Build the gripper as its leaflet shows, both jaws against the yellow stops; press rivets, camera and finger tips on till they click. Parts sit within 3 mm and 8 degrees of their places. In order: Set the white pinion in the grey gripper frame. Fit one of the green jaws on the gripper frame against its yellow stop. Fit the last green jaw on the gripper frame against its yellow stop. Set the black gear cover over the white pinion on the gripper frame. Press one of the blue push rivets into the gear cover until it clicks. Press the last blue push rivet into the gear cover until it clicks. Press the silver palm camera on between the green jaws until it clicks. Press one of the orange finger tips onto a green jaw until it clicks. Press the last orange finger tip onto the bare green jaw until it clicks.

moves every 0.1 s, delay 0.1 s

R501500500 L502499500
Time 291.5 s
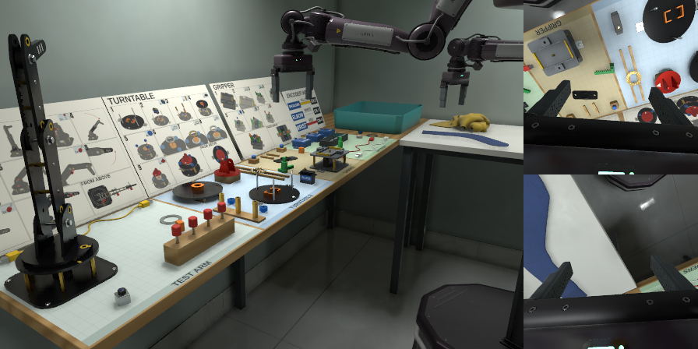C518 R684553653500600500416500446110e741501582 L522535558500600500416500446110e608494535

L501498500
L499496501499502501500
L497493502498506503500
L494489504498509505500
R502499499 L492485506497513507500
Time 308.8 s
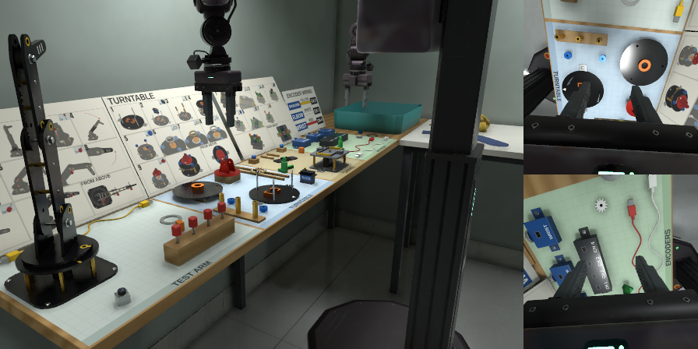C518 R597559678500600500573500431053e651457639 L473542499500600500416500554042e494449433

R519528531501509500500
R517529528501508500500
R512531520501505500500
R508531511500503500500
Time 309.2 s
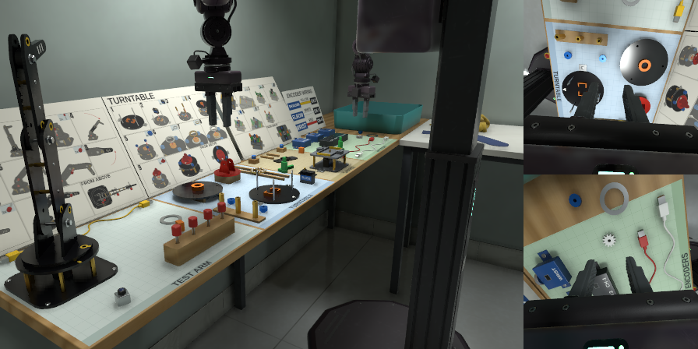C518 R604575691500600500564500423042e643460643 L473542499500600500416500554034e494449433

R504524504
R501516500
R500507499
R500501498
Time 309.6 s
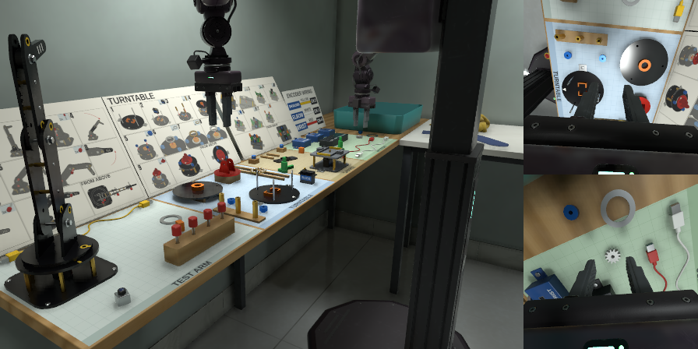C518 R604581692500600499564499423042e638464644 L473542499500600500416500554034e494449433

hold
hold
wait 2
L500500498
R499498499 L499500497
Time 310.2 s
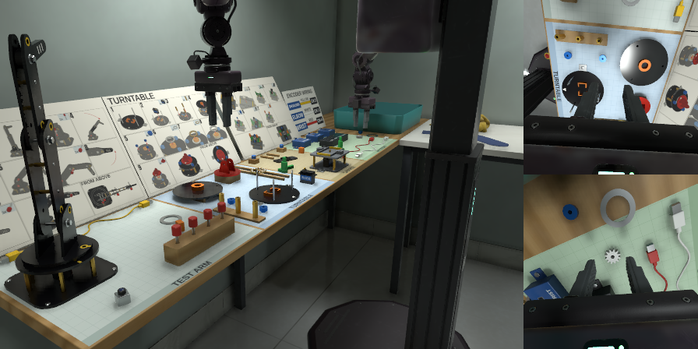C518 R605581692500600500563500423042e638464644 L473542499500600500416500554034e494449433

hold
hold
hold
R500506497
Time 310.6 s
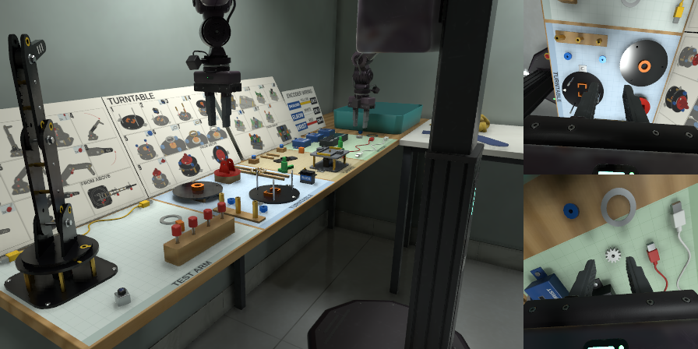C518 R604581692500600500563500423042e638464644 L473542498500600500416500554034e494449433

R500512495501499500500
R500517495
R500520496e487508503
R500518498e485506503
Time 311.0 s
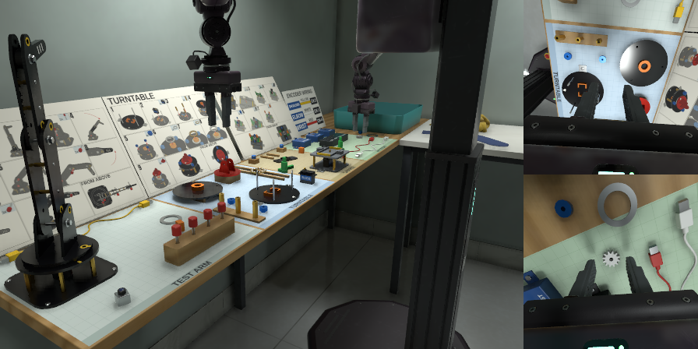C518 R604590690500600500564500423042e635466645 L473542499500600500416500554034e494449433

R499512499e489506502
Re495505501
R501501499
hold
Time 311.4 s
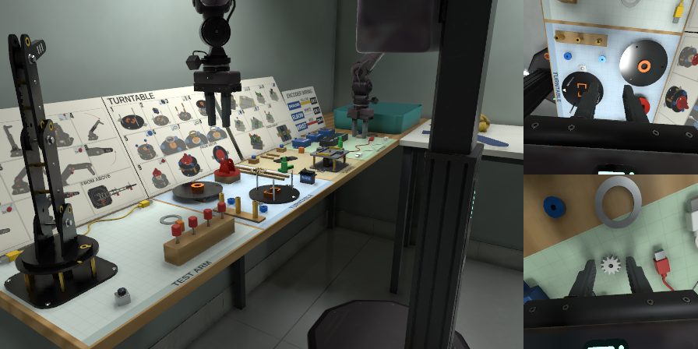C518 R604592690500600500564500423042e632468645 L473542499500600500416500554034e494449433

hold
R500499498500500501460
R500499499500500500460
R501498499500500500460
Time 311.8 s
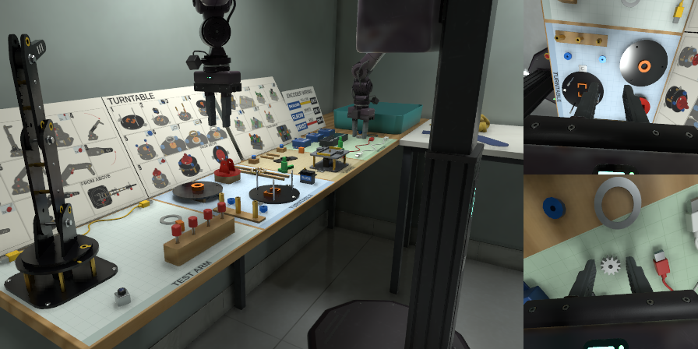C518 R604592690500600500564500423042e632468645 L473542499500600500416500554034e494449433

hold
R500499499
R500499499500500500466
hold
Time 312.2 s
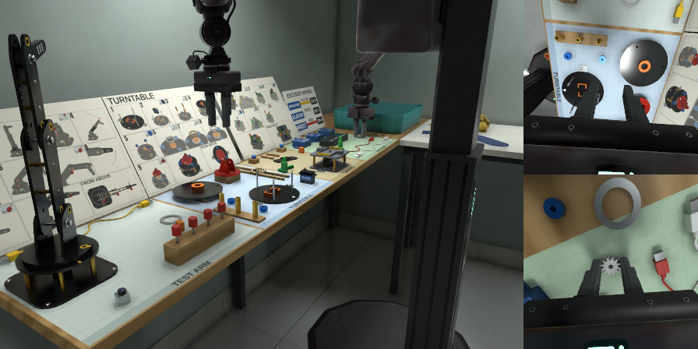C518 R604592690500600500564500423026e633468645 L473542499500600500416500554034e494449433

hold
R500498499
R500489499
R500478499
R499465495
R497457489500502500500
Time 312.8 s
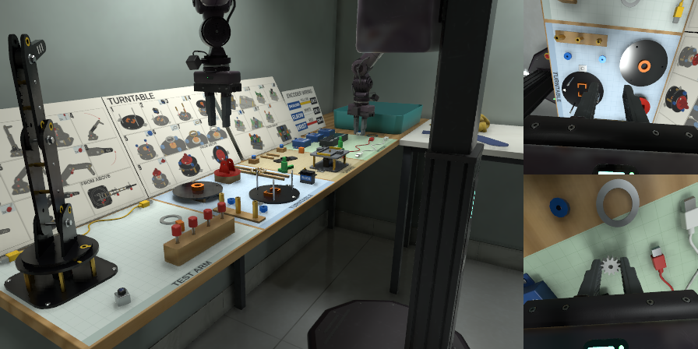C518 R603583689500600500564501423026e638463644 L473542499500600500416501554034e494449433

R491462477500506500500
R485472464499509500500
R480484456499511500500
R477494452500513500500
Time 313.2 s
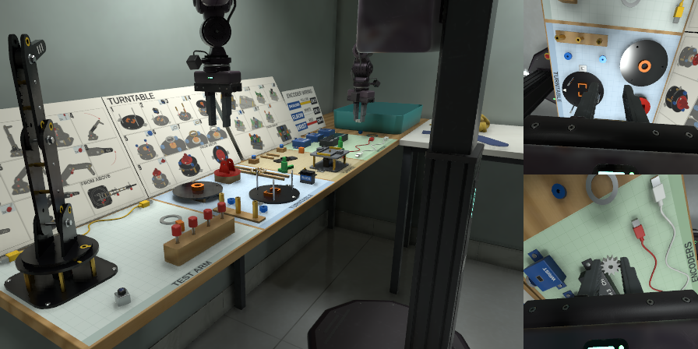C518 R599571678499600501556501417026e648458640 L473542498500600500416500554034e494449433

R477499449500513500500
R478500449500513500500
R479500449499513500500
R478500450499513500500
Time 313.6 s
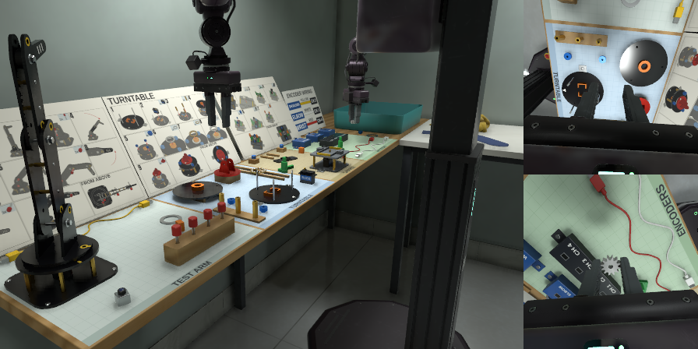C518 R589570656500600501538501407026e648459641 L473542498500600500416501554034e494449433

R477500450500513500500
R478500450500513500500
R478500450499513500500e473506511
R478500450499513500500
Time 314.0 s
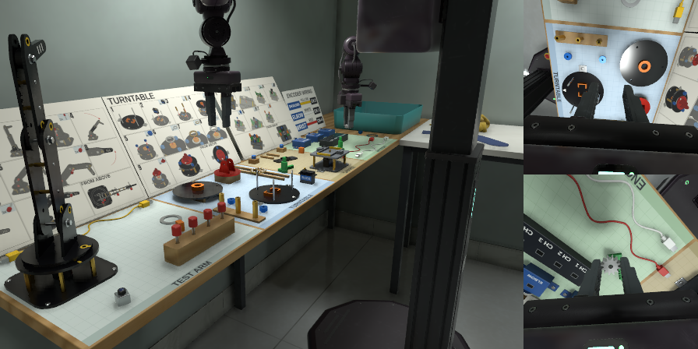C518 R579571633500600501518500402026e639462644 L473542498500600500416500554034e494449433

R478500451500513500500
R479501450500513500500
R478500450500514500500
R478499450500514500500
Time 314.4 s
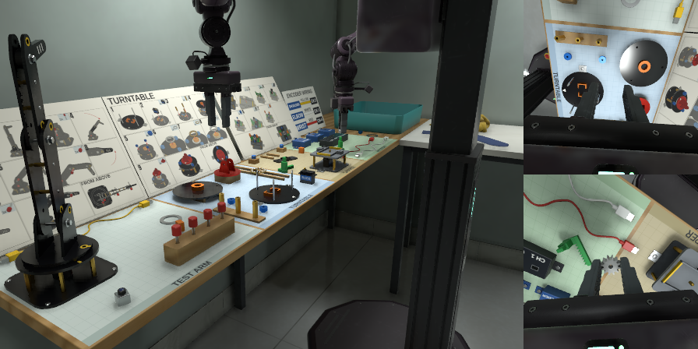C518 R568571611500600501498501400026e621469647 L472542498500600500416500554034e494448433

R478500450500513500500e446519498
R479501451500513500500e443518492
R480502454500512500500
R483504459499511500500
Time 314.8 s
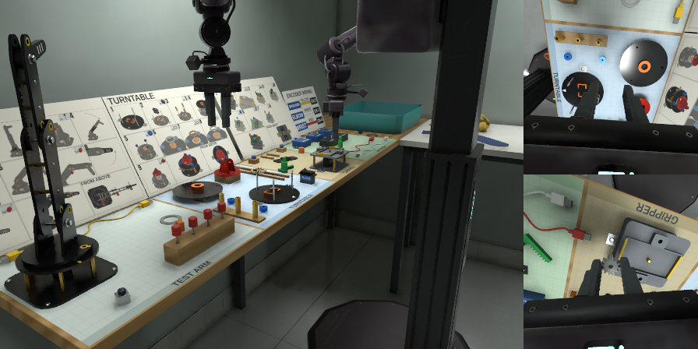C518 R557571587501600501476501403026e597477643 L472542498500600500416500554034e494449433

R489509474500507500500
R497513490500503500500
R501509499
R502503501
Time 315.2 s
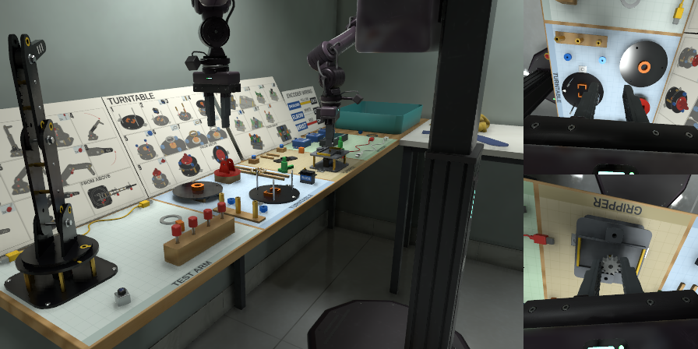C518 R554576579501600500470501405026e590483639 L472542498500600500416500554034e494449433

hold
hold
hold
hold
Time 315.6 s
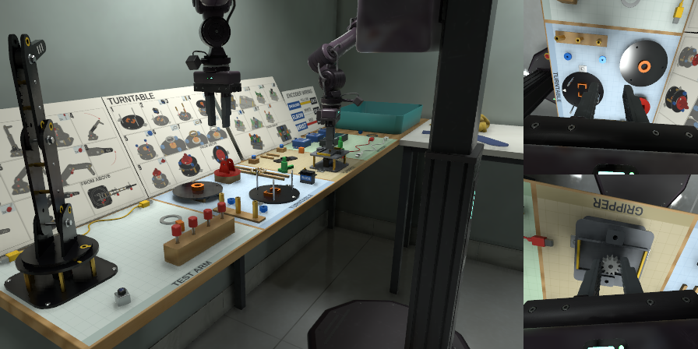C518 R554576580501600500470500405026e590483639 L472542498500600500416500554034e494449433

R502500501
hold
R502500501
hold
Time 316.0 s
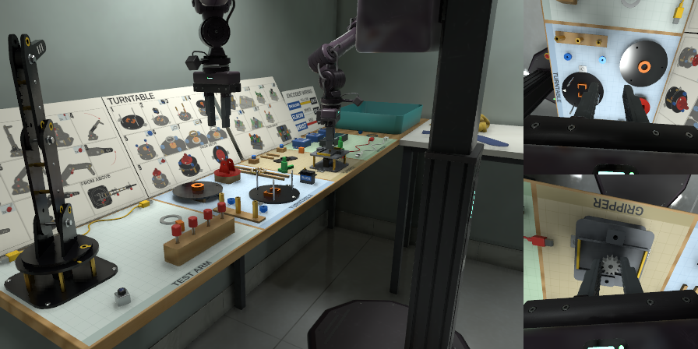C518 R554576580501600500470500405026e590483640 L472542498500600500416500554034e494449433

hold
R501501500
R501503500
R501504500
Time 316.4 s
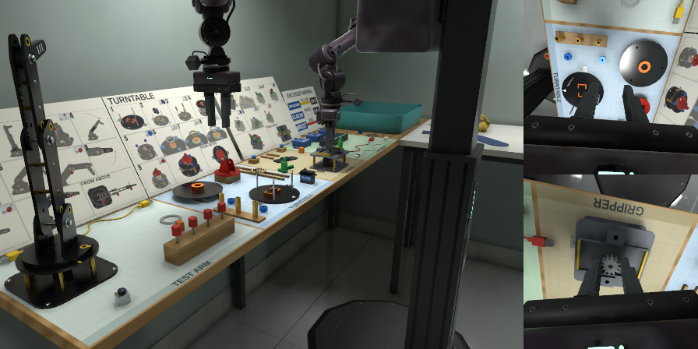C518 R554577580501600500470500405026e590483639 L472542498500600500416500554034e494449433

R501504500
R501504500
R501506500
R501505500
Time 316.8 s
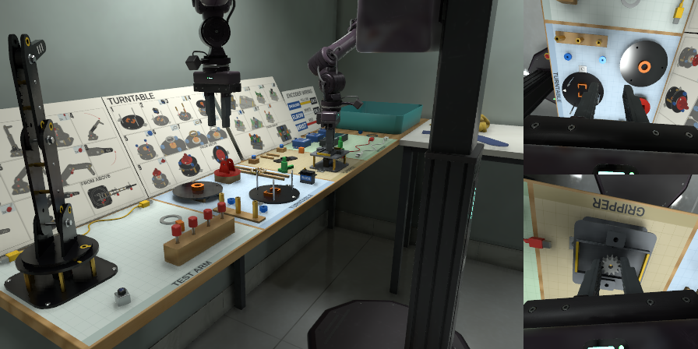C518 R554579580501600500470500405026e590484639 L472542498500600500416500554034e494449433

R501503500
hold
R501501500
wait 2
R501501501500500500510
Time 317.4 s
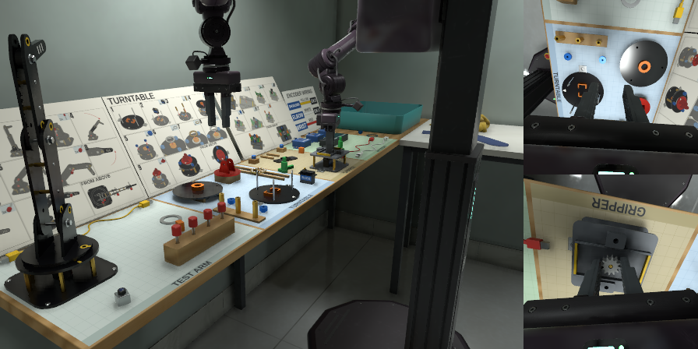C518 R554580580501600500470500405026e590484639 L472542498500600500416500554034e494449433

hold
hold
hold
hold
hold
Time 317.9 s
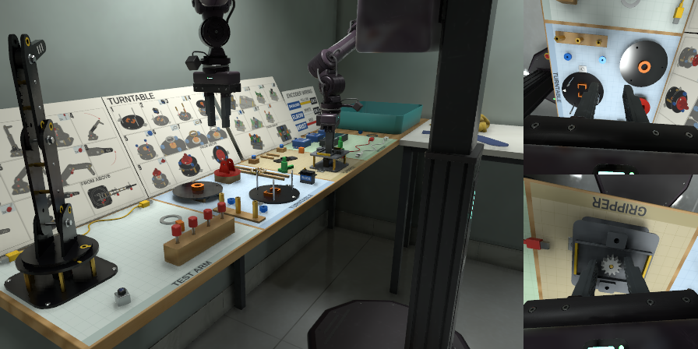C518 R554580580501600500470500405036e590484639 L472542498500600500416501554034e494449433

R501495499
R501486500
R504481508500498501500
R509482521500494500500e517481513
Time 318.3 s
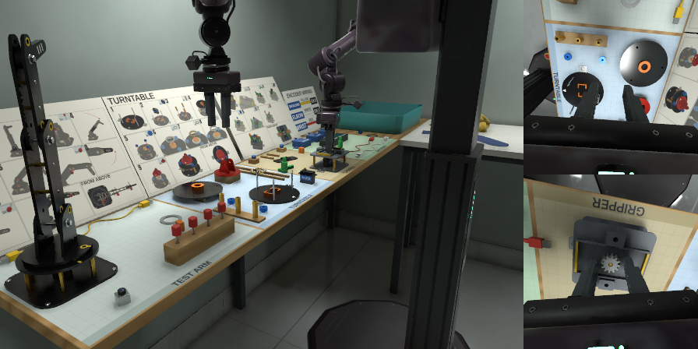C518 R554576580500600500470500405036e592482640 L472542498500600500416500554034e494449433

R513486533500490500500e528477515
R515493542500488500500
R516498546500486500500
R518499546500486500500
